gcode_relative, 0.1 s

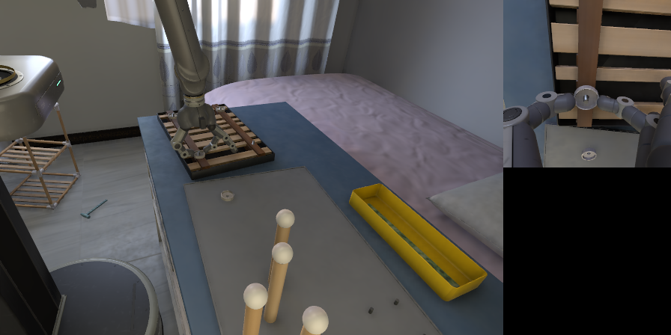R 489 163 827, 5 1 -100, 97 22 5, 29, tips 0 -28 158, 30 111 167, 0 24 160, -30 111 167. Base. Camera 406 -676 1366, 25 78 -57, 96 -25 7

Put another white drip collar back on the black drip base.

G91 G1 X0.0 Y0.0 Z0.0 A0.0 B0.0 C0.0 S13.9
